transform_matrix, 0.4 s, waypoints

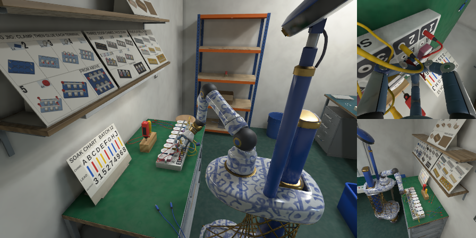R 457 -210 87, 52 64 -57, 34 45 82, 2, tips 0 -9 129, 9 2 133, -8 2 133. Base. Camera 169 837 837, 23 -87 -43, -97 -26 0
matrix: -0.782 0.343 0.521 0.457 0.624 0.454 0.636 -0.210 -0.018 0.822 -0.569 0.087; gripper: 0.002; thumb: 0.000 -0.009 0.129; index: 0.009 0.002 0.133; middle: -0.008 0.002 0.133
base: 0.000 0.000 0.000

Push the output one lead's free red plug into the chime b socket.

matrix: -0.781 0.343 0.522 0.466 0.624 0.455 0.635 -0.207 -0.020 0.822 -0.569 0.078; gripper: 0.000; thumb: 0.000 -0.007 0.128; index: -0.002 -0.001 0.125; middle: 0.002 -0.001 0.125
